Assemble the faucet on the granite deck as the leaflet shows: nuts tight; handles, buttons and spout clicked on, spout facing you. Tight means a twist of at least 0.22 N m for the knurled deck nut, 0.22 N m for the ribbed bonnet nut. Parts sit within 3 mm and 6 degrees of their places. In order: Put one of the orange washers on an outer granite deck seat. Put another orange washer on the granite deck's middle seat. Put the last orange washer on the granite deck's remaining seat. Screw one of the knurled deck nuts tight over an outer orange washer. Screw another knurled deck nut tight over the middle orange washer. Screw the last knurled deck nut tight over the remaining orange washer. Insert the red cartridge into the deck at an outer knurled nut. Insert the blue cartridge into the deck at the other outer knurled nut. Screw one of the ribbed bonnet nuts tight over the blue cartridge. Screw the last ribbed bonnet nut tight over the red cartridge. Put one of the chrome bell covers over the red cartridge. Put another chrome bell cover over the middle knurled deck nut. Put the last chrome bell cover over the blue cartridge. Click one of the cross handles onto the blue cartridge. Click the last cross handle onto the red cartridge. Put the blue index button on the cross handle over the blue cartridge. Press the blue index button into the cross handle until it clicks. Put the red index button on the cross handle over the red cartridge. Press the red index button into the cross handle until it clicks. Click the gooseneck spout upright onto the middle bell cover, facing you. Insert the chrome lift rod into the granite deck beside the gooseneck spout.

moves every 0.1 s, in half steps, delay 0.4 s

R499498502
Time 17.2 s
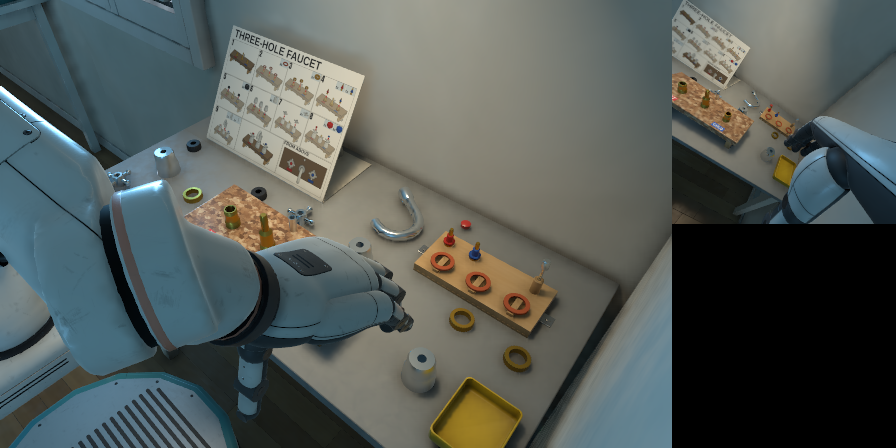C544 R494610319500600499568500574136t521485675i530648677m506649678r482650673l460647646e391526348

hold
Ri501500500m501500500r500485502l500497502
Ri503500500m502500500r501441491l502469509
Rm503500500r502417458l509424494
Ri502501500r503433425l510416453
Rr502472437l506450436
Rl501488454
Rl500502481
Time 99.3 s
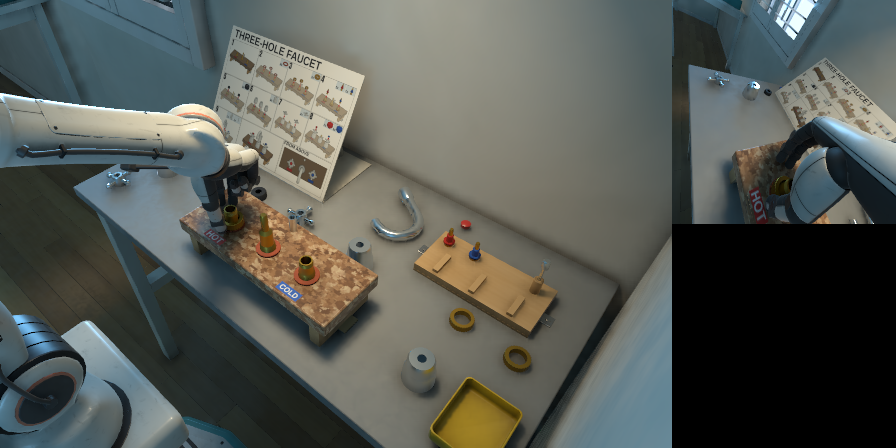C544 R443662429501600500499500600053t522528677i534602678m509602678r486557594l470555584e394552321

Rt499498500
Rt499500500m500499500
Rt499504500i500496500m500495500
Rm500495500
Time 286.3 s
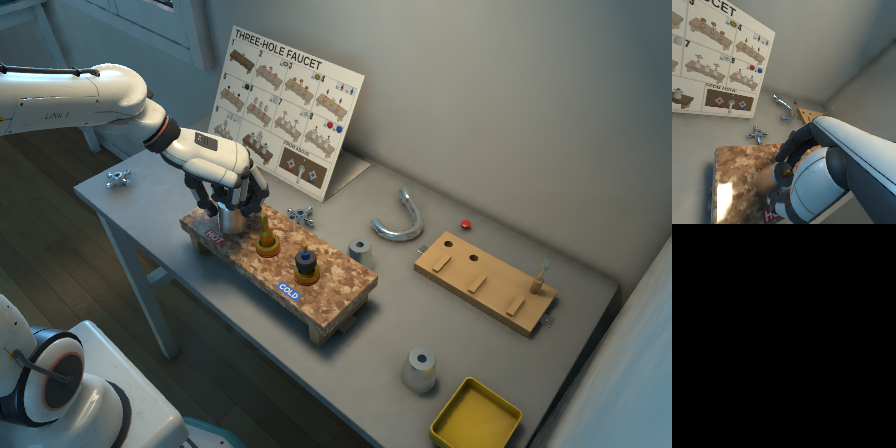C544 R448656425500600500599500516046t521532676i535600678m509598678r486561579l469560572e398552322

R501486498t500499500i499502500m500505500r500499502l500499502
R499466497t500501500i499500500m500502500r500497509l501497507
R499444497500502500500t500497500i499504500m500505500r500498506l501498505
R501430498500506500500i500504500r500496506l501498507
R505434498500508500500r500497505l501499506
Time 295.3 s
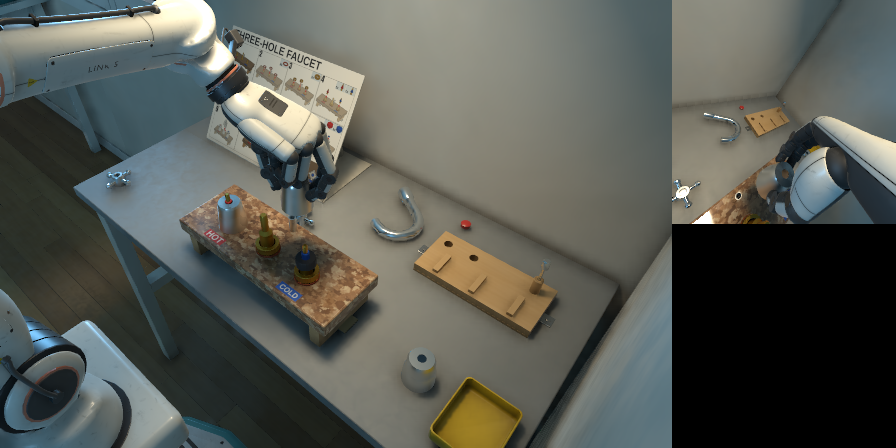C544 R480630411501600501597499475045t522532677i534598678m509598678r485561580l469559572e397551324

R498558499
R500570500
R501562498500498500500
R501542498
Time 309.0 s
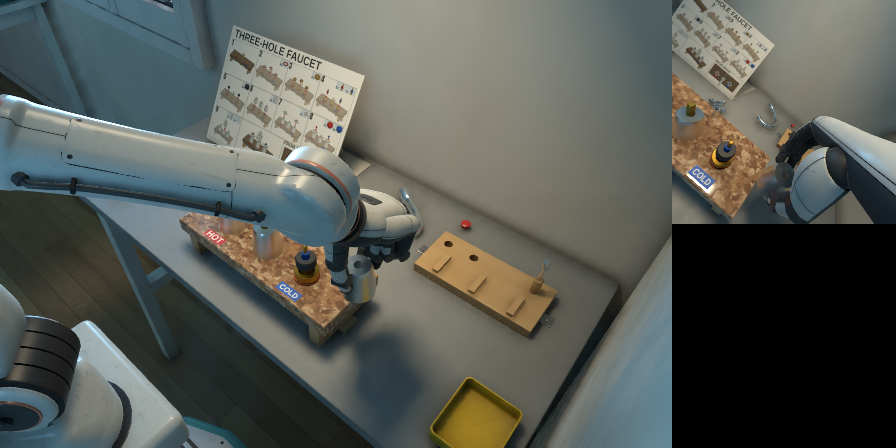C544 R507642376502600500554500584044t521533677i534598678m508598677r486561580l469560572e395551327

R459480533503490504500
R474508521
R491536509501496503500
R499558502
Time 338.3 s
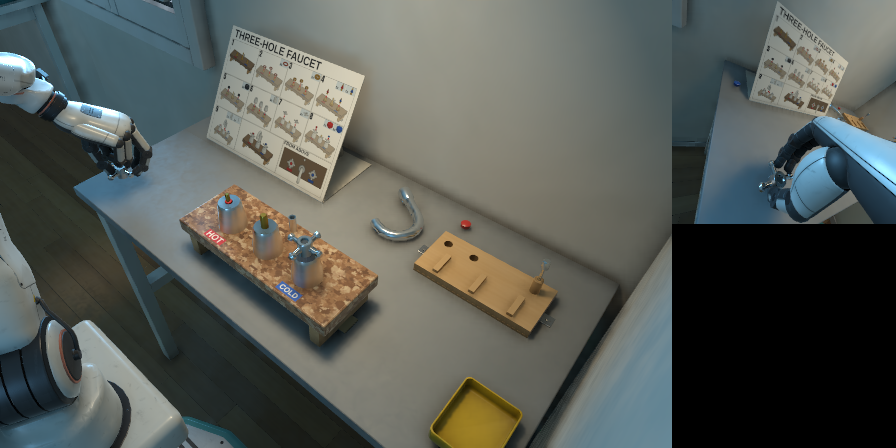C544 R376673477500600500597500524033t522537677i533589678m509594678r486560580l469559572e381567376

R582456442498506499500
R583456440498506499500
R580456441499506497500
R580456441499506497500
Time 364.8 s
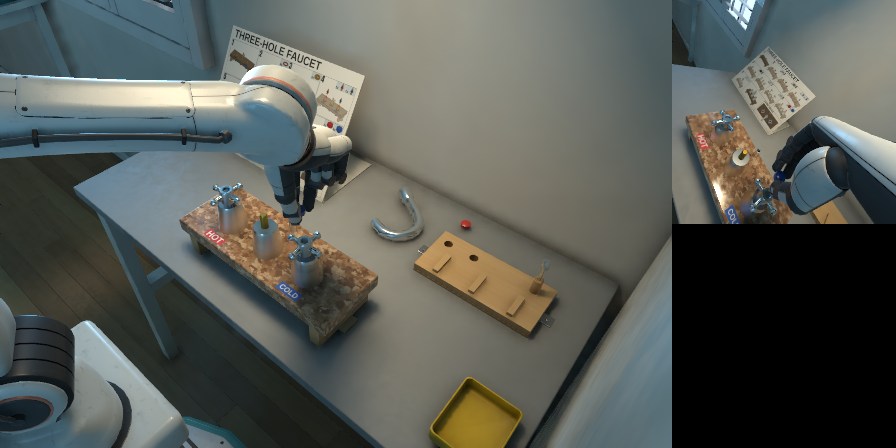C544 R486630395500600502520498598012t522548676i534581677m509581678r486561579l469559572e388552324

R501508498
R500502500
hold
hold
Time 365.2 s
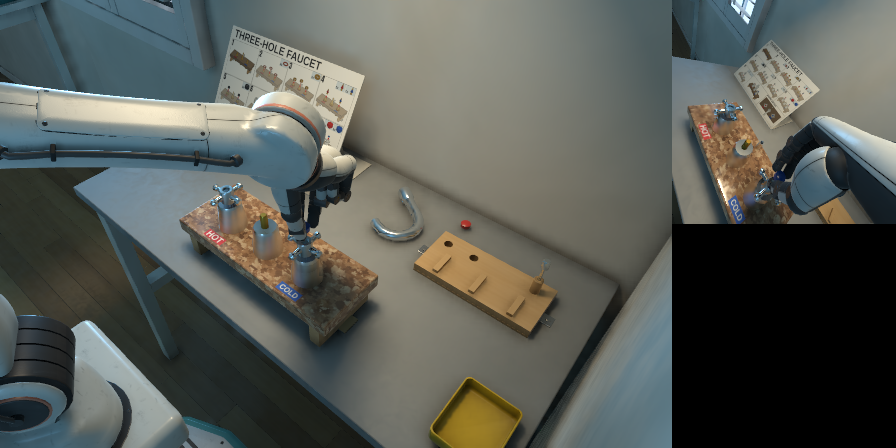C544 R487638394500600500519500598012t522548676i534581677m509581678r486561579l469559572e391552325

hold
hold
hold
R500500500
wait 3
R499500497
R500502496
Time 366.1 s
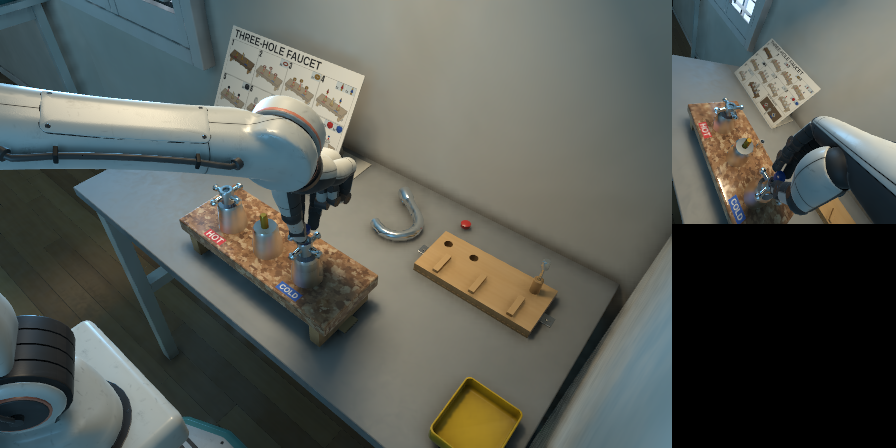C544 R487638394500600500519500598012t522548676i534581677m509581678r486561579l469559572e391552325

R501506494
R501506494
R499506497
R498506499
R500508500t501516495m499491495
R501508498
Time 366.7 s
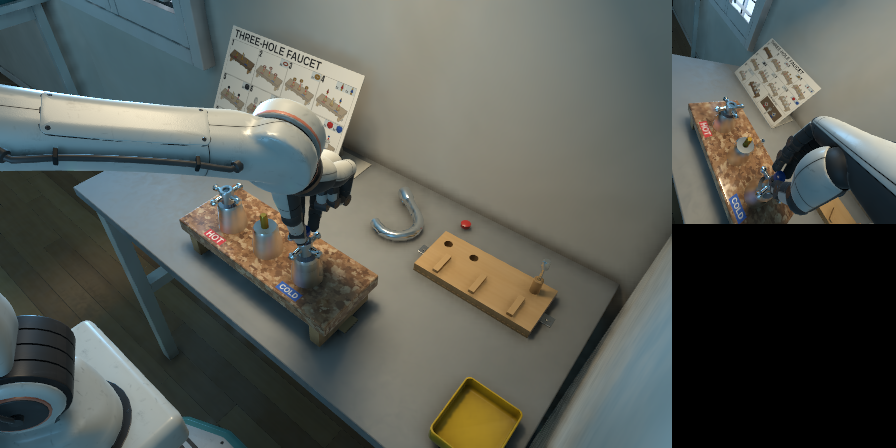C544 R487639393500600500519500598012t522548676i534581677m509581678r486561579l469559572e391552325

R498506499
R498502499i498491497m500493497
hold
hold
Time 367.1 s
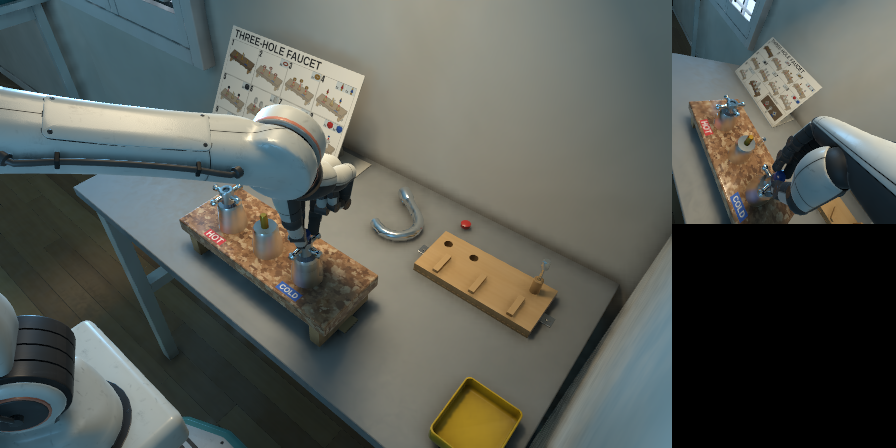C544 R487641393500600500519500598012t522548676i534581677m509581677r486561579l469559572e391552326

Rt501511497i498494498m500495498
Rt500503499i499498499m500499499
Rt500499500i500501500m500501500
Rt500499500i500501500m500501500
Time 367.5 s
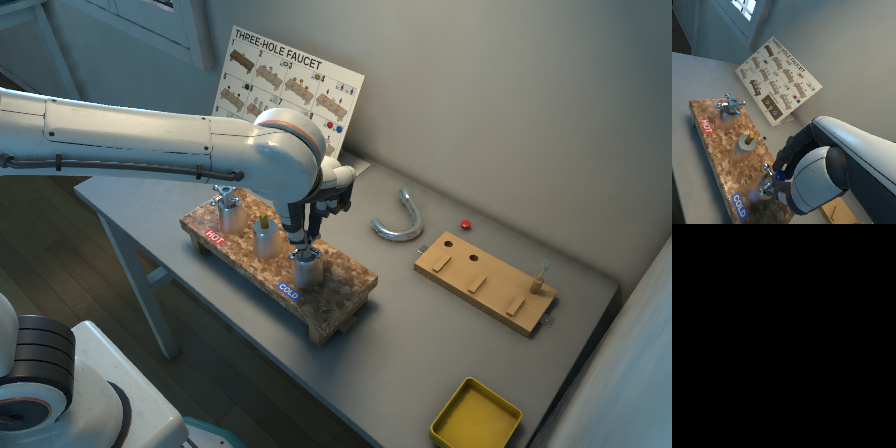C544 R487641393500600500519500598011t521548676i534580677m508580676r486561579l469559572e391552326

Rt500499500i500502500m500502500
Rt500498500i500503500m500503500
Rt500497500i500503500m500504500
hold
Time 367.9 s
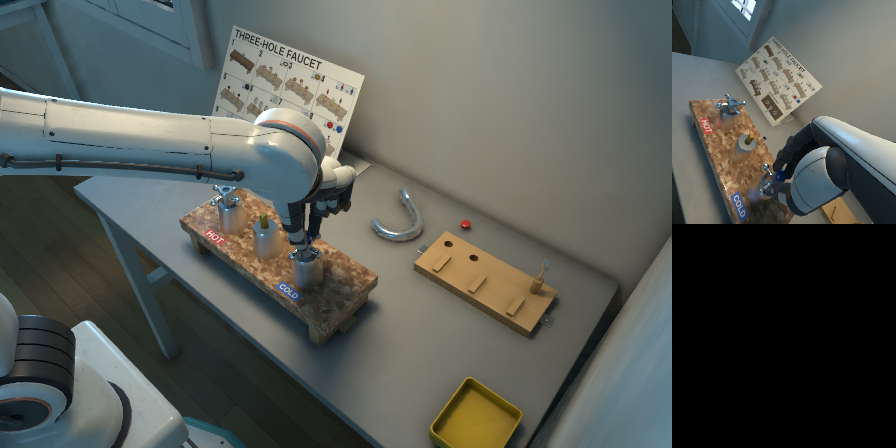C544 R487641393500600500519500598013t521546676i534581677m508581676r486561579l469559572e391552326

Rt501500500i500503500m500503501r500499502l500499502
Ri500503500m500503501r500497509l501497508
Rt500501500r500499507l500499506
R500498500r500499504l500499503
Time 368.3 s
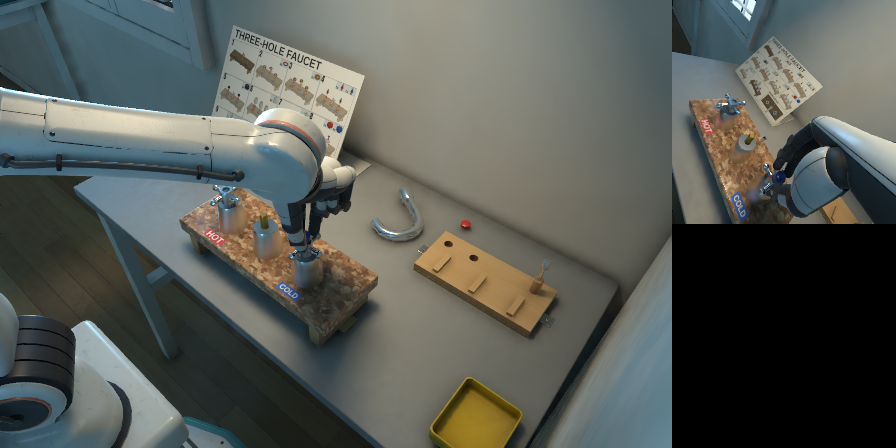C544 R487641393500600500519500598019t521544677i534585678m508584676r486561579l469559572e391552326

R500494500m501501501r500500503l500500502
R500482500
R502472501r500500503l501500502
R505476509r500500503l501500502
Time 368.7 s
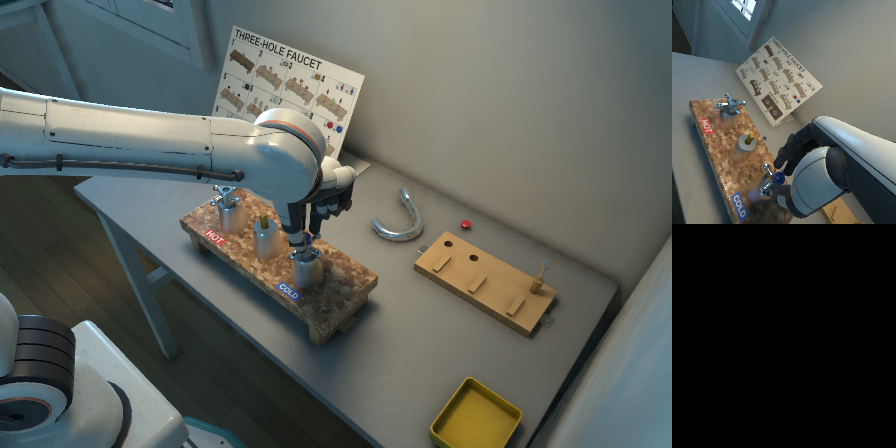C544 R487641393500600500519500598023t521544677i534588678m508588677r486559587l469557579e391552326

R506484519r500500503l501500502
R508494524r500499502l500500502
R510500525r500499502l500499502
R506500514
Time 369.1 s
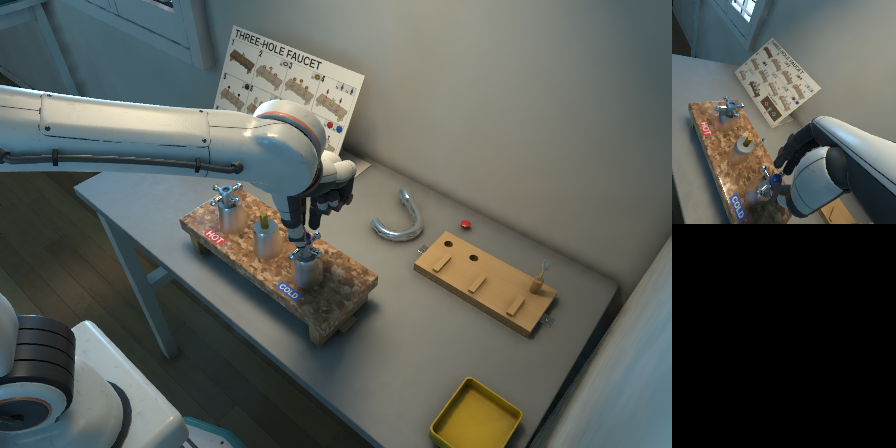C544 R487638393500600500519500598023t521544677i534588678m509589678r486558590l469557581e391552325

Rl501499501
hold
hold
R500502500
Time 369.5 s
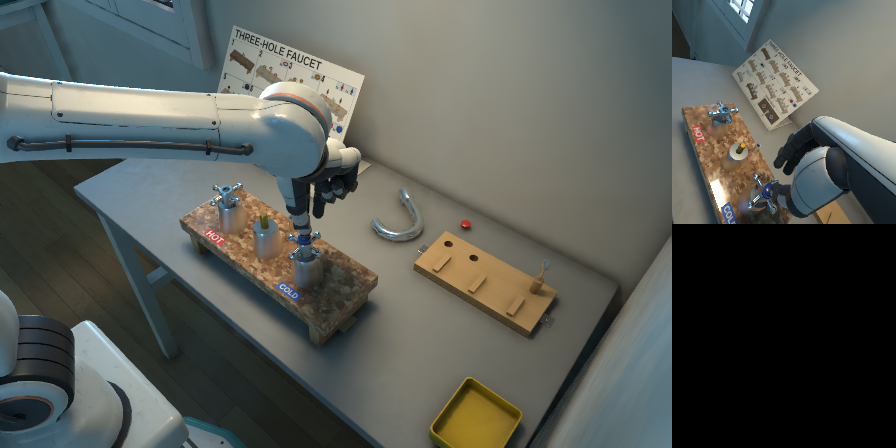C544 R489636398500600500519500598023t521544677i534588678m509589678r486558593l469556583e394551326

R500504500
R498508499
R498508499
R498506499
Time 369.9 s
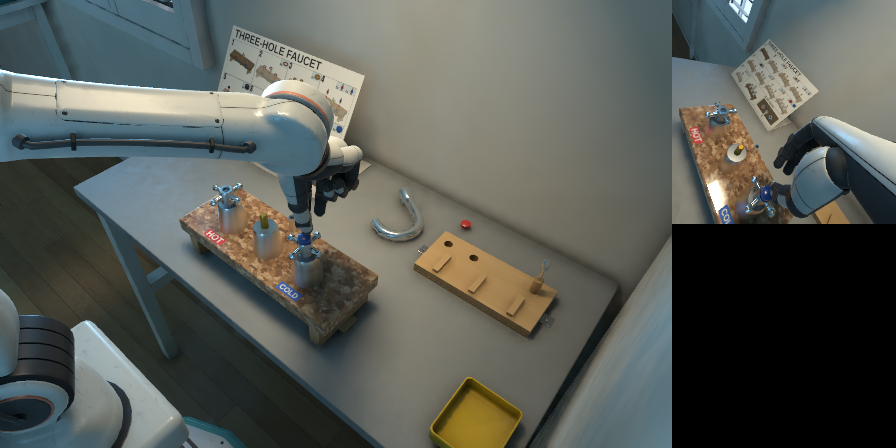C544 R489636398500600500519500598023t521544677i534588678m509589678r486557594l470555584e394551326

R500506500
R500508500
R500512500
R498514499t500501500
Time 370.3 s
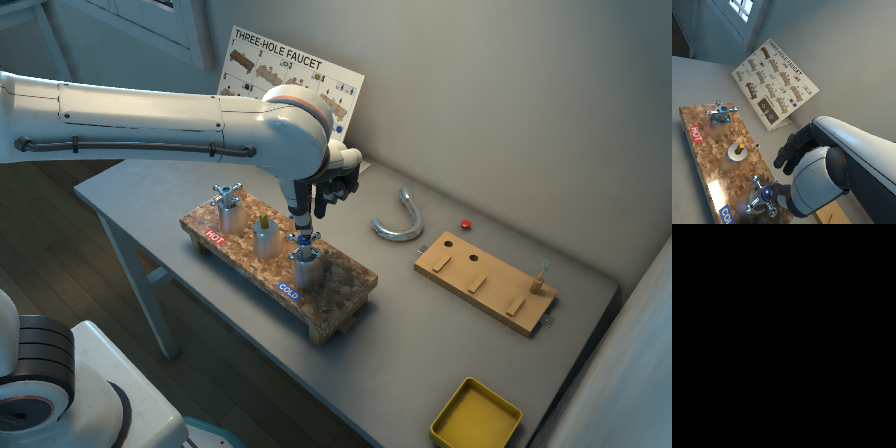C544 R489638398500600500519500598023t521544677i534588678m509589678r486557594l470555584e395551326

R498516499
R500518500
R500500500
hold
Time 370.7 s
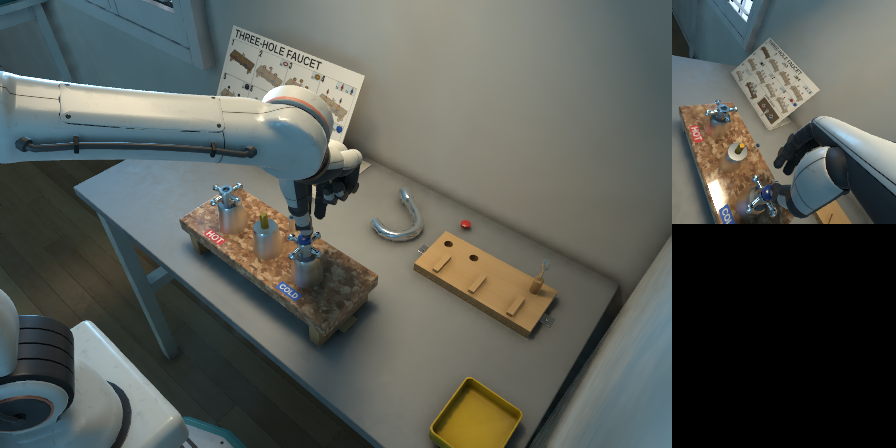C544 R489638398500600500519500598023t521544677i534588678m509589678r486557594l470555584e395551326

hold
hold
hold
R500500500500500500500
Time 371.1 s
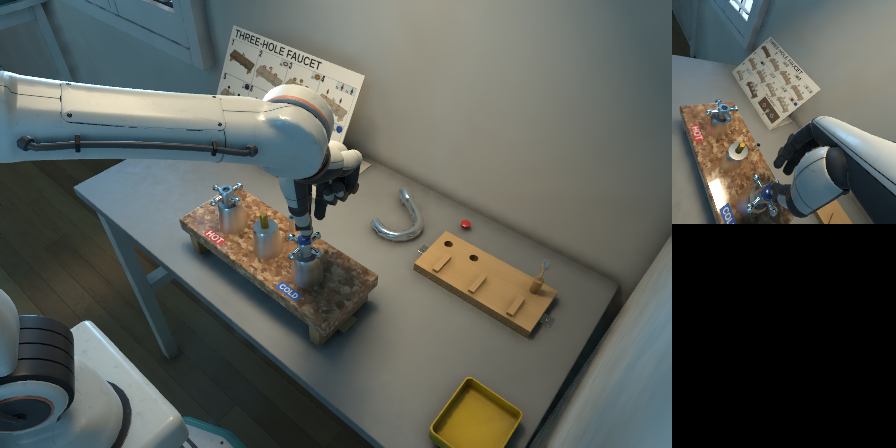C544 R489638398500600499519501598022t521544676i534588678m509589678r486557594l470555584e395551327

R500490500500502500500t500494501i499505501m500505500
R498472499
R502464501500506500500t500496500i500504500
R509472504500510500500
R523490511500516500500
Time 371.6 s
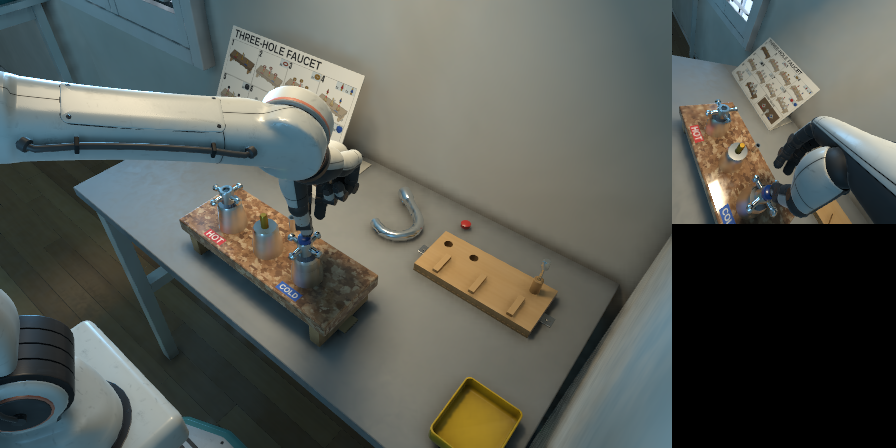C544 R489638398500600500519500598022t521545676i534588678m509589678r486557594l470555584e395551326

R540508522500522500500
R556522532500528500500
R567532537500534500500
R573536542501538498500
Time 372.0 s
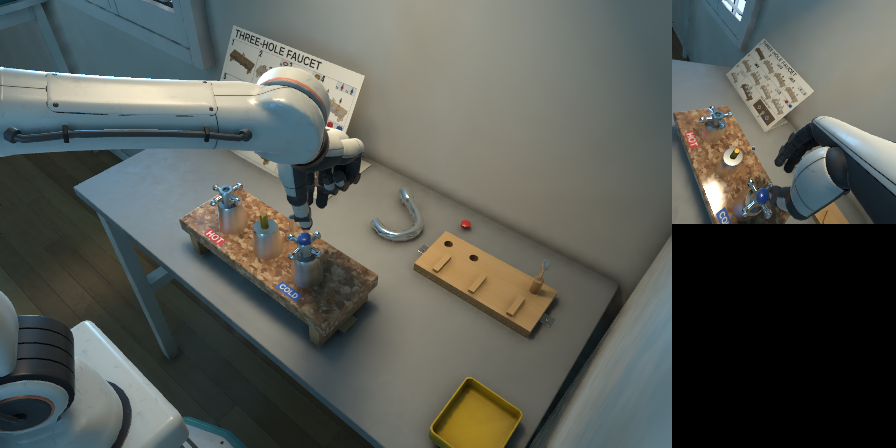C544 R490632399500600500524500597032t521539677i534593678m509594678r486557594l470555584e393552326

R574538541502538496500
R572536540502538496500
R572536540502540496500
R571538541500538496500
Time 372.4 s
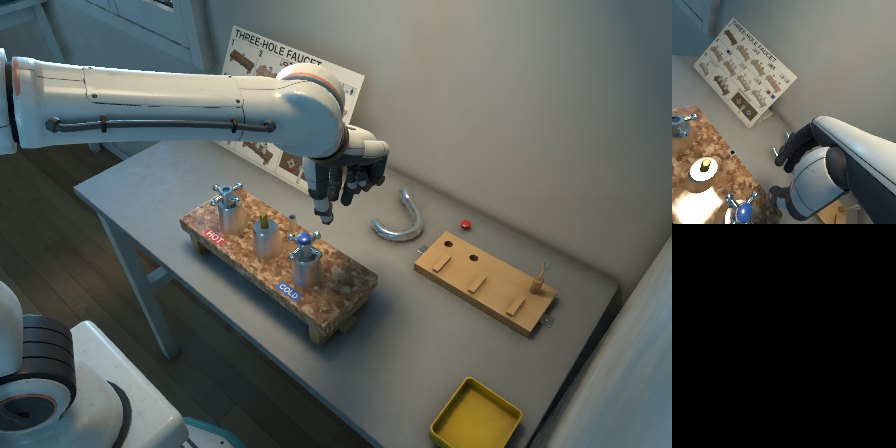C544 R499635404499600499540501592033t521539677i534593678m509594678r486557594l470555584e402551329

R571538541501538494500
R573538542501538494500
R571536541500538496500
R572536540500538496500
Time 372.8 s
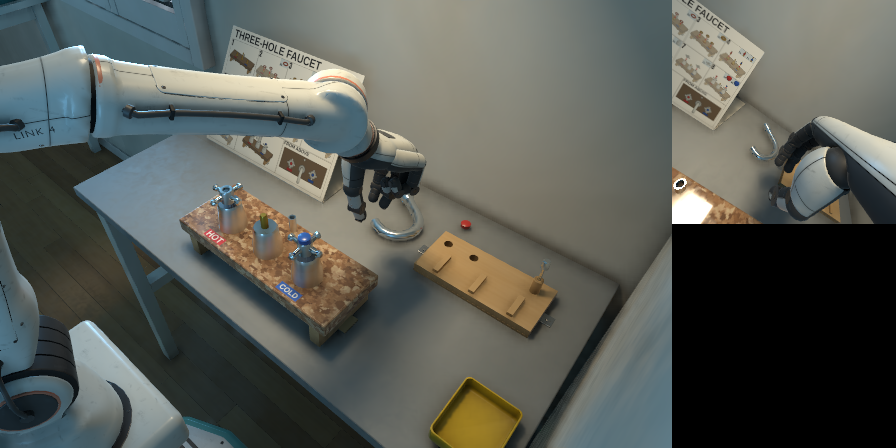C544 R517645414498600500567502574033t521539677i534593678m509594678r486557594l470555584e414553337

R572538540500538496500
R572538540500538496500
R572538540500540496500
R572538540500538496500
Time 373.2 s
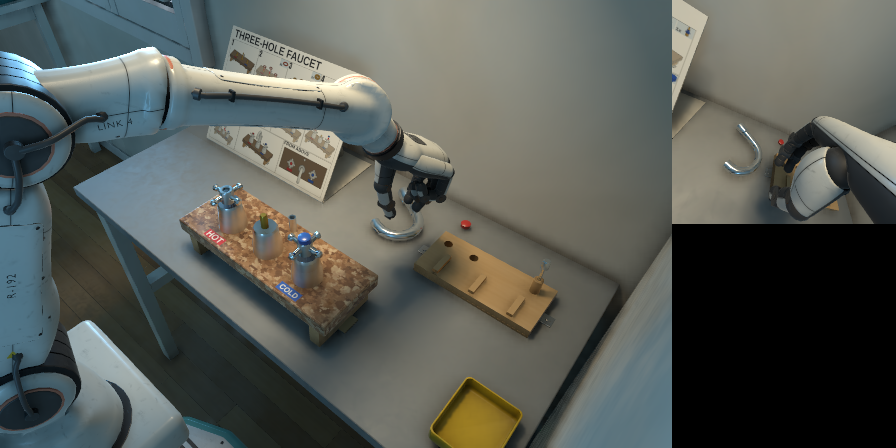C544 R533653424498600500585502552033t521539677i534593678m509594678r486557594l470555584e427558347

R572540540500538496500
R568540538500538496500
R565538536500536496500
R556536532498532495500
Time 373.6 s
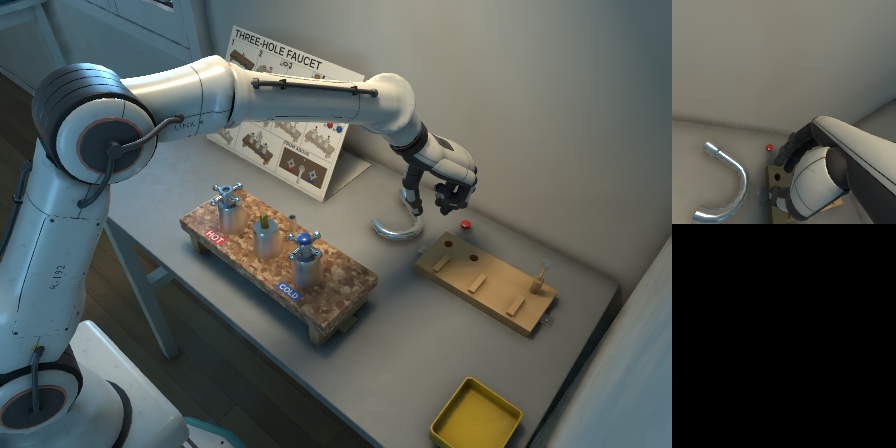C544 R549662433498600500597502526033t521539677i534593678m509594678r486557594l470555584e440567359

R540534522499524497500
R523530511499518497500
R510526503499512497500
R502518501501506498500
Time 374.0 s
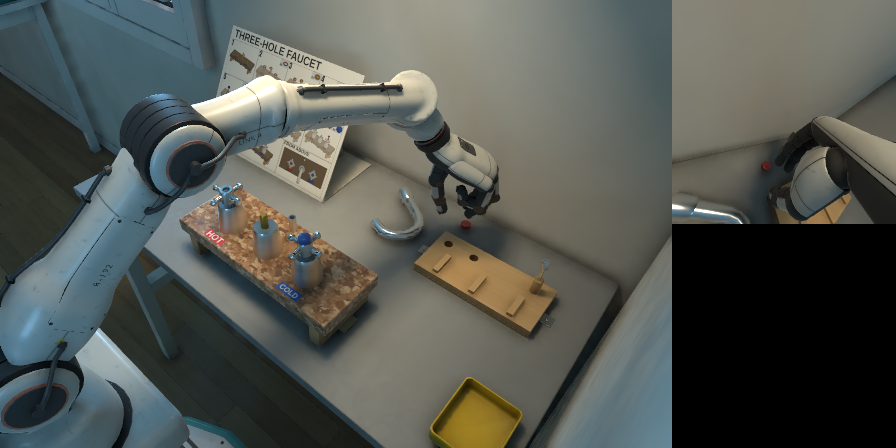C544 R564670442498600501600502498033t521539677i534593678m509594678r486557594l470555584e453585372

R498510499501502498500
R498504499
hold
hold
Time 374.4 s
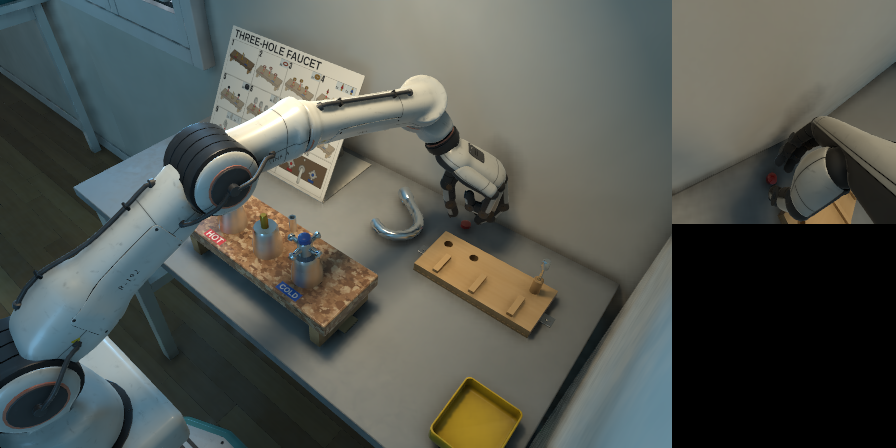C544 R570678445499600500599501483033t521539677i534593678m509594678r486557594l470555584e459597379

hold
R498502499
R501506498
R503508499
